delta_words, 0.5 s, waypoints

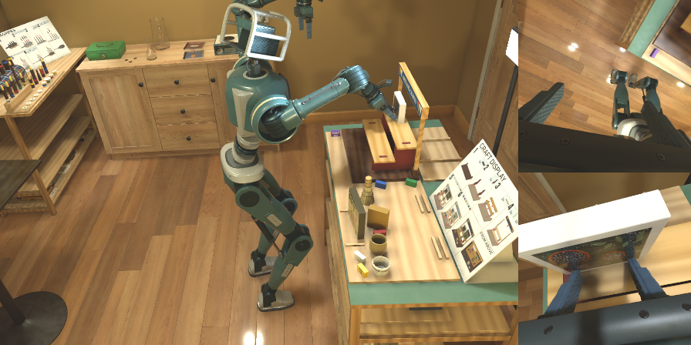R 492 1021 1747, 67 74 -3, -4 0 -100, 66. L 147 741 2058, 0 100 0, 21 0 -98, 110. Base. Camera 2014, -5 59 80, 100 9 0

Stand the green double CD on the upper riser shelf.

R left 76 up 52 near 83 tipaway 10 cw 11 tipleft 7 L right 0 B500500500
